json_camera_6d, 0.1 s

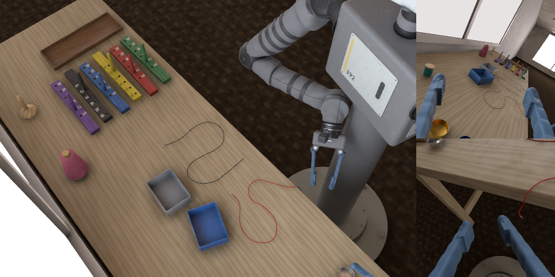R 364 140 1483, -11 98 17, -94 -16 29, 40. L 326 372 1115, -87 -35 35, 43 -89 16, 124. Camera 2149, -6 -51 -86
{"right": {"position": [0.364, 0.140, 1.483], "rotation": [-0.313, 0.129, -0.941, -0.943, -0.157, 0.292], "gripper": 0.040}, "left": {"position": [0.326, 0.372, 1.115], "rotation": [-0.254, -0.288, -0.923, 0.425, -0.891, 0.161], "gripper": 0.124}}

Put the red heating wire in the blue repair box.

{"right": {"position": [0.361, 0.138, 1.488], "rotation": [-0.275, 0.123, -0.954, -0.952, -0.171, 0.252], "gripper": 0.030}, "left": {"position": [0.326, 0.372, 1.115], "rotation": [-0.254, -0.288, -0.923, 0.425, -0.891, 0.160], "gripper": 0.124}}
